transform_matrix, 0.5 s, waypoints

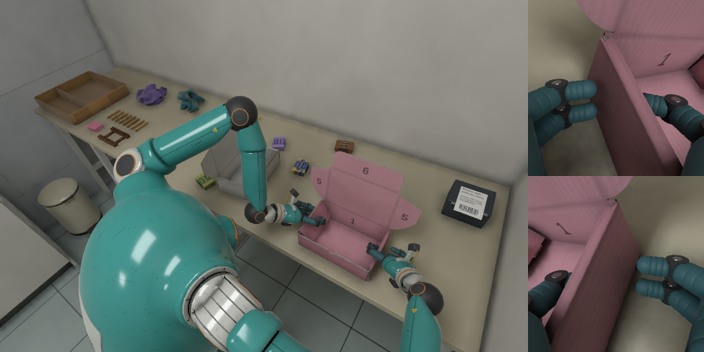R 526 -285 38, 48 70 -52, 61 -70 -38, 36, tips 0 -27 129, 12 26 130, -12 25 131. L 472 -67 40, 82 -34 -47, -19 -92 34, 35, tips 0 28 130, 12 -24 131, -12 -25 130. Base. Camera 19 -471 855, 38 59 -71, 78 -61 -10
right matrix: 0.632 0.610 0.478 0.526 0.139 -0.696 0.705 -0.285 0.763 -0.379 -0.524 0.038; gripper: 0.036; thumb: 0.000 -0.027 0.129; index: 0.012 0.026 0.130; middle: -0.012 0.025 0.131
left matrix: 0.543 -0.185 0.819 0.472 0.193 -0.922 -0.336 -0.067 0.817 0.340 -0.465 0.040; gripper: 0.035; thumb: 0.000 0.028 0.130; index: 0.012 -0.024 0.131; middle: -0.012 -0.025 0.130
base: 0.000 0.000 0.000

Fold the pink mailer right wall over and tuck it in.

right matrix: 0.632 0.610 0.477 0.526 0.138 -0.695 0.706 -0.285 0.763 -0.380 -0.524 0.037; gripper: 0.035; thumb: 0.000 -0.026 0.129; middle: -0.012 0.026 0.131
left matrix: 0.545 -0.185 0.818 0.474 0.189 -0.923 -0.334 -0.074 0.817 0.337 -0.468 0.024; gripper: 0.032; thumb: 0.000 0.025 0.129; index: 0.012 -0.024 0.130; middle: -0.012 -0.025 0.131
